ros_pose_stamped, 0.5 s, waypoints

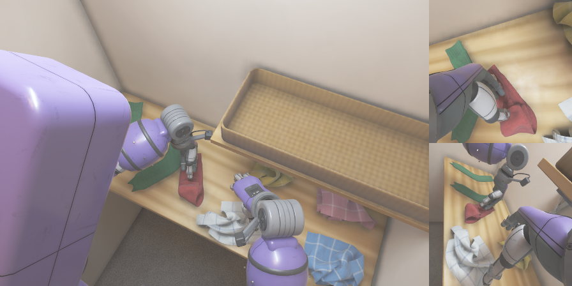R 380 -131 963, 0 0 -100, 65 76 0, 96, tips 15 -12 123, 21 106 124, 4 107 125, -13 107 122. L 445 73 849, -57 -25 -78, -71 -32 63, 30, tips 15 -25 124, 21 -69 125, 4 -69 125, -13 -70 122. Base. Camera 132 -212 1748, 42 26 -87, 44 -90 -5
right_pose: {position: {x: 0.3802, y: -0.1306, z: 0.9625}, orientation: {x: -0.344, y: -0.939, z: 0.000, w: 0.001}}
right_gripper: {position: 0.0960}
right_thumb: {thumb_x: 0.0151, thumb_y: -0.0121, thumb_z: 0.1231}
right_index: {index_x: 0.0210, index_y: 0.1060, index_z: 0.1241}
right_middle: {middle_x: 0.0040, middle_y: 0.1065, middle_z: 0.1253}
right_ring: {ring_x: -0.0125, ring_y: 0.1067, ring_z: 0.1216}
left_pose: {position: {x: 0.4448, y: 0.0730, z: 0.8494}, orientation: {x: 0.791, y: -0.513, z: -0.181, w: 0.278}}
left_gripper: {position: 0.0296}
left_thumb: {thumb_x: 0.0147, thumb_y: -0.0246, thumb_z: 0.1244}
left_index: {index_x: 0.0209, index_y: -0.0691, index_z: 0.1253}
left_middle: {middle_x: 0.0040, middle_y: -0.0692, middle_z: 0.1252}
left_ring: {ring_x: -0.0127, ring_y: -0.0697, ring_z: 0.1218}
base: {forward: 0.0000, left: 0.0000, turn_left: 0.000}

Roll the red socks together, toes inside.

right_pose: {position: {x: 0.3799, y: -0.1305, z: 0.9626}, orientation: {x: -0.344, y: -0.939, z: 0.000, w: 0.001}}
right_thumb: {thumb_x: 0.0149, thumb_y: -0.0120, thumb_z: 0.1231}
right_index: {index_x: 0.0211, index_y: 0.1056, index_z: 0.1243}
right_middle: {middle_x: 0.0039, middle_y: 0.1063, middle_z: 0.1253}
right_ring: {ring_x: -0.0126, ring_y: 0.1067, ring_z: 0.1216}
left_pose: {position: {x: 0.4452, y: 0.0733, z: 0.8732}, orientation: {x: 0.817, y: -0.550, z: -0.096, w: 0.146}}
left_gripper: {position: 0.0394}
left_thumb: {thumb_x: 0.0146, thumb_y: -0.0187, thumb_z: 0.1244}
left_index: {index_x: 0.0209, index_y: -0.0753, index_z: 0.1253}
left_middle: {middle_x: 0.0040, middle_y: -0.0754, middle_z: 0.1253}
left_ring: {ring_x: -0.0128, ring_y: -0.0759, ring_z: 0.1218}
base: {forward: -0.0001, left: 0.0001, turn_left: 0.000}
